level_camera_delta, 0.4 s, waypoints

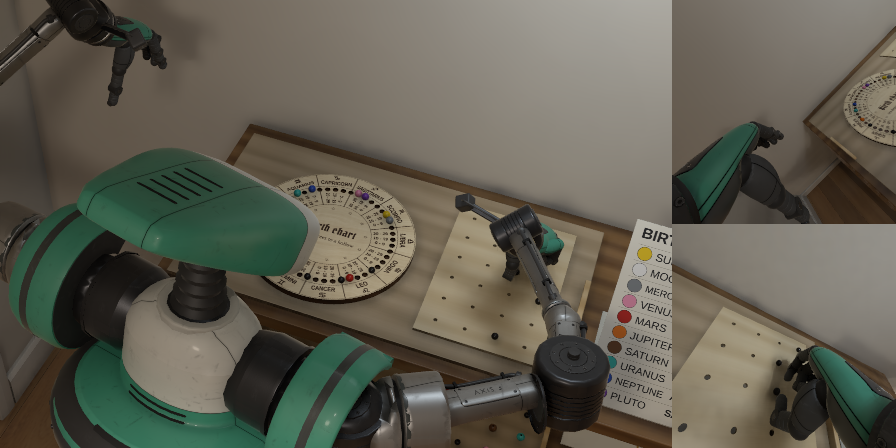R 385 1383 1246, -1 100 1, 61 0 79, 11, tips 18 28 106, 17 65 108, 7 44 74, -10 40 66, -21 39 59. L -262 1128 1394, -1 100 0, -53 0 -85, 96, tips 15 12 123, 21 -106 124, 4 -106 125, -13 -107 122, -28 -104 102. Base. Camera 1414, 4 72 69, 100 -5 0

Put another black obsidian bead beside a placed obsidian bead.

R499518501500499500493t500505500i501495500m500500500r500500499l500500500 L500500500500500499500 B500500500
